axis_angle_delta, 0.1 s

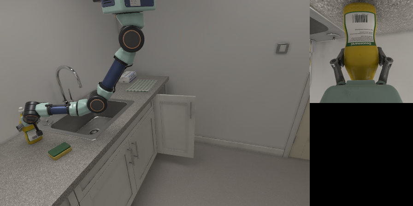R 451 469 1013, 76 15 -63, -19 98 1, 76. Base. Camera -700 521 1531, 66 -60 -44, -70 -71 -7

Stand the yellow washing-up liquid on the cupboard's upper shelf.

position: -0.1 -0.1 1.3; gripper: 7.2
base: 0.0 0.0 0.0
